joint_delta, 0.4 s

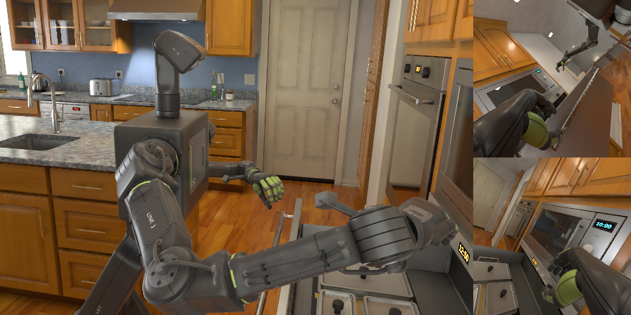R joints 56 57 -24 73 119 -72 -43, 558 -334 1174, 24 56 -79, 57 58 58, 31, tips 15 24 124, 21 69 125, 4 70 125, -13 71 122, -28 73 109. L joints -44 37 36 117 136 -65 -96, 280 291 976, 48 -59 -65, -27 60 -75, 31, tips 15 -24 125, 21 -70 125, 4 -70 125, -12 -70 122, -28 -72 109. Torso joints 472. Base. Camera 355 -984 1487, -15 95 -27, 99 16 2

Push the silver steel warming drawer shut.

R501500499501499500500500t500500499i500500500m500500500r500500500l500501500 L441562457549359601592499t500500500m500500500l500500500 T499
